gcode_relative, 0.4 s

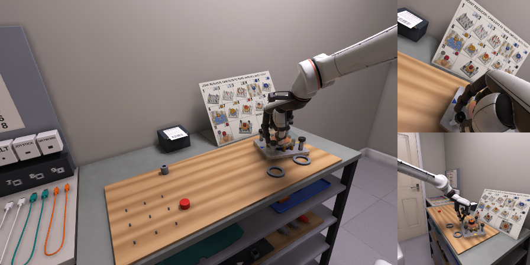R 551 -226 887, 0 1 -100, 87 -49 0, 0, tips 6 52 177, 36 81 178, 9 63 99, -14 58 88, -31 57 80. Base. Camera 187 414 1257, 71 -56 -42, -65 -76 -8

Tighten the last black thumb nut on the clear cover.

G91 G1 X0.0 Y0.0 Z0.0 A0.0 B0.0 C0.0 S5.6
M100 (thumb) -3.8 -11.4 0.3
M100 (index) 1.4 11.4 1.6
